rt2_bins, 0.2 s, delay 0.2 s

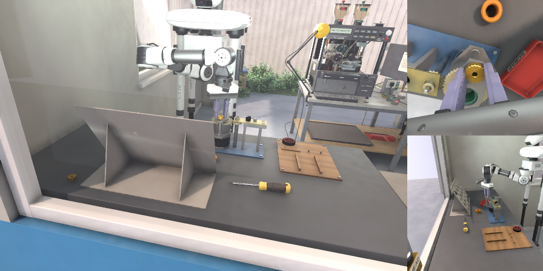R 652 179 170, 1 0 -100, 49 -87 0, 26. Base. Camera 1575 303 517, -89 -18 -43, -22 97 4

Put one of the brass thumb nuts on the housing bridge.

0 129 128 128 128 127 39 233 128 128 128
